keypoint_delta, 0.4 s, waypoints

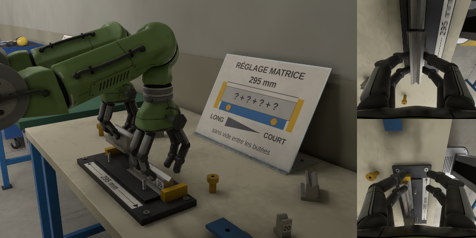R -42 324 706, 0 100 0, -83 0 -56, 42, tips 18 -29 146, 18 29 146, -18 29 146, -18 -29 147. L -166 331 963, 0 100 0, -83 0 -56, 20, tips 18 17 146, 18 -18 146, -18 -18 146, -18 18 146. Base. Camera 441, 0 29 96, 100 1 0

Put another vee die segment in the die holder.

R503502501504500502497499497t500500500i500500500m500500500r500500500 L504498501511499508487499491t500478490i501531484m501531484r501471486
